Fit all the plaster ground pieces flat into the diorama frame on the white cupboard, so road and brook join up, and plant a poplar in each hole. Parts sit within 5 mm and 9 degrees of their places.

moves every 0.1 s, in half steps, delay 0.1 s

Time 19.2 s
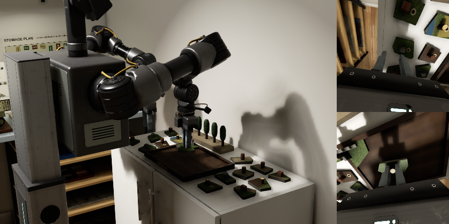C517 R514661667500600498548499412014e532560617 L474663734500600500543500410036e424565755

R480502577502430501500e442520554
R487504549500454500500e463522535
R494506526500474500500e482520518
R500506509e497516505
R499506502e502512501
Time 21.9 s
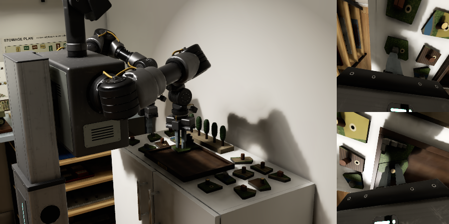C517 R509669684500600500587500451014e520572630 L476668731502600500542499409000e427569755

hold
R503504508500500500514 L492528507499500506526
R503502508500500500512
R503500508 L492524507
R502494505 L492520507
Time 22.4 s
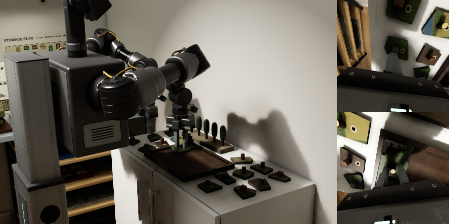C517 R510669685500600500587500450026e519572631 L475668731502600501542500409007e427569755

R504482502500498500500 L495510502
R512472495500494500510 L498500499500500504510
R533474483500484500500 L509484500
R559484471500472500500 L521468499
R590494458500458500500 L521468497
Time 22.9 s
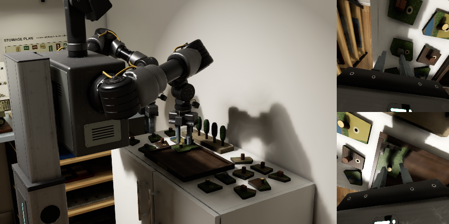C517 R514664683500600500591500458036e521567629 L476666732500600500542500409036e427568754

R613498447500446500500e557490448 L518482495
R622500442500440500500e557492443 L509496500
R629500439500438500500e553494443 L502502501
R626500440500438500500e550506444 L497504501501500498500
R623498440501438498500e545514449
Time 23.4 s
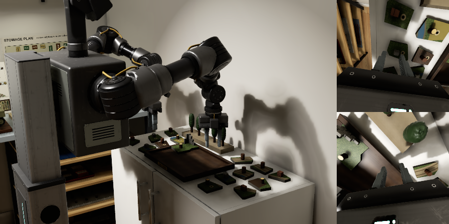C517 R545663669500600500600500507036e535564616 L479663732500600500542500409036e430565753

R612500446501444498500e537520458
R595500453498452499500e527524469
R561500472498468499500e516518481
R532500485500482500500e506506492
R511502496e501500498
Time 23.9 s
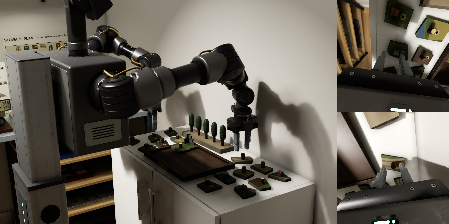C517 R568663658500600500589500546036e544569606 L479663732500600501542500409036e429565753

R504502497e500502500
hold
R500502500
hold
hold
hold
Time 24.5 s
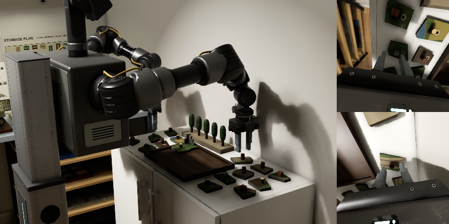C517 R569664658500600500588500547036e544569605 L479663732500600501542500409036e429565753

hold
R499500497
R498498495
hold
hold
R498500499
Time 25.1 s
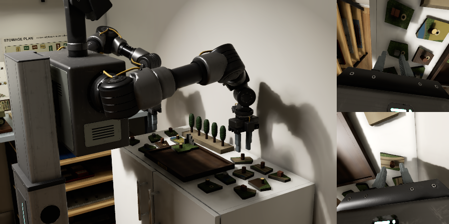C517 R569663657500600500588500547036e544569605 L479663732500600501542500409036e429565753

hold
L501500498
R499510497 L503498495
R497522496 L504498488
R499532497498500499500 L504498487
R500536500 L505498485500498500500
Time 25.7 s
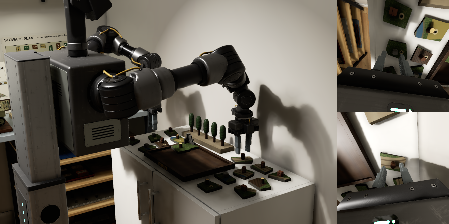C517 R568666657500600500588500547036e544570605 L480663730501600501542500409036e430565753

R499530502e504528502 L503500490
R500520500e505526498 L500502496
Re504518497
hold
L500502500
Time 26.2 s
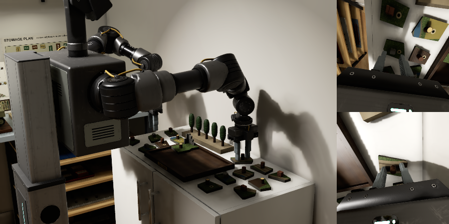C517 R568672657500600500588500547036e544576605 L480663729500600501543500410036e432565752

R500500500500500500464
hold
hold
hold
hold
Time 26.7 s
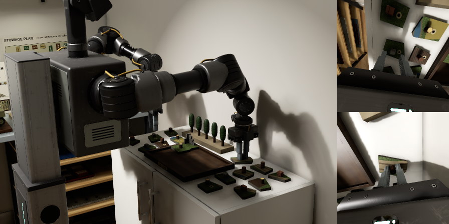C517 R568672657500600499588500547015e544577605 L480663729501600501543500410036e432566752

hold
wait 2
R493484501500504500500
R485466504500508500500
R461448512501520498500
R433442518500534500500
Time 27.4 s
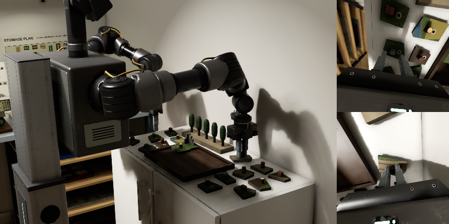C517 R567669657500600500589500545014e545574605 L480663729500600501543500410036e432566752

R404454526500548500500
R387474531499556502500
R378488535499562502500e477490533
R377490537499564502500e468484542
R374488534500564500500e461480548
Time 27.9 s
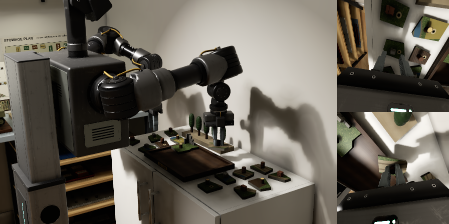C517 R543659664501600500600499504014e542569607 L480663729500600501543500410036e432565752

R376488534500564500500e458488548
R376490534500564500500e447486557
R381498533499562502500e448500555
R395508528499554502500e454514548
R414518524499544502500e456518543
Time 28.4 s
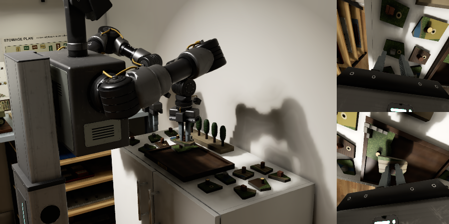C517 R510657673501600499586499449014e530565620 L480663729501600501543500410036e432565752

R446524515500530500500e467512531
R471522508500516500500e480510519
R490516502e492504507
R498508499
hold
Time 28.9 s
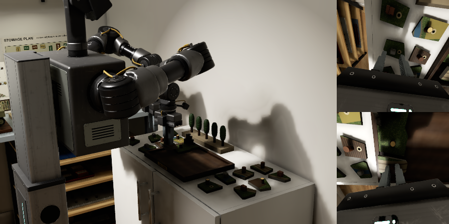C517 R497662677500600499572499430014e523569628 L480663729501600501543500410036e432565752

hold
hold
R500510500 L498510499499500502500
R502520501 L498524499
R502524501 L500534500
R502520501 L500536500
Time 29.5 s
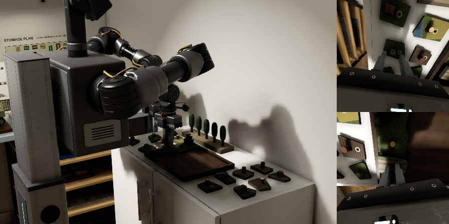C517 R497664677500600499572499430014e523570628 L480666729500600500543500410036e432567752

R499516502 L500528500
R501514503 L500518500500500500464
R500508504
R500504504
R501502503
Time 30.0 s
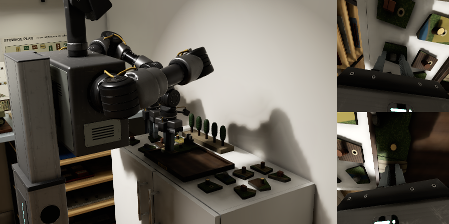C517 R498669677500600499572499430014e522573629 L480672729499600500543500410032e434571753

hold
R499502502
L500500500
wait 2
R499500502500500500514
R499500502500500500512
R499496502
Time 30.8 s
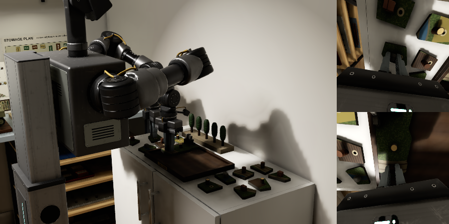C517 R498669678500600499572499430014e522573629 L480672729500600500543500410016e434571753

R500490500
R501478498500502500500
R505468494500504500510 L501496498
R523468485500512500500 L504478493
R543480472500522500500 L512456484
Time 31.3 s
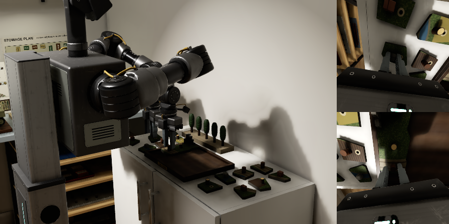C517 R498665678500600499571499429026e523571628 L480672729499600500543500410016e434571753

R571492455500536500500 L533436461
R593498439500548500500 L555426434500498500500
R607500428500556500500 L574434409500496500500
R612500426500558500500e567486415 L585446395499494502500
R614500427500558500500e554476417 L591460389
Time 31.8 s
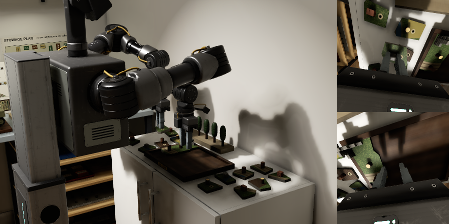C517 R517662665500600499542499409036e538570613 L491657716500600500544500410016e444562746

R613498429500560500500 L591472389500496500500e603478410
R612500426500560500500 L590484386500494500500
R613500424498560499500 L589496388500494500500
R615502425498560499500 L581522400
R613500429501560498500 L567544419499496497500
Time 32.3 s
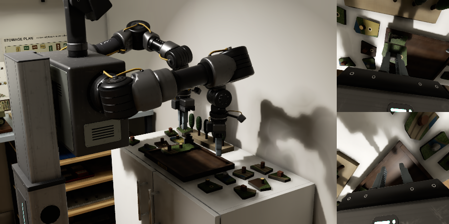C517 R547662646499600499489499401036e551568591 L514650687498600500549501413016e471558722

R612500428501560498500 L543554450
R612500428498558499500 L521552475
R612500428498558499500 L508534493
R611500430500558500500 L500516500
R596500436501552498500
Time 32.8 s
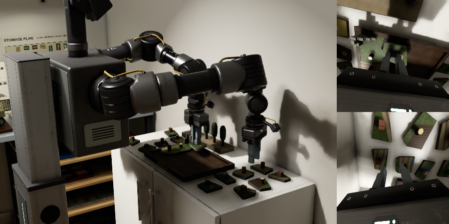C517 R577663628499600499440499420036e557572575 L525662675499600500550500413016e481568710

R579500448501542498500e502504492
R549500469499526497500e500500500
R528498485498514499500 L499500502
R509502495500506500500
R503504499
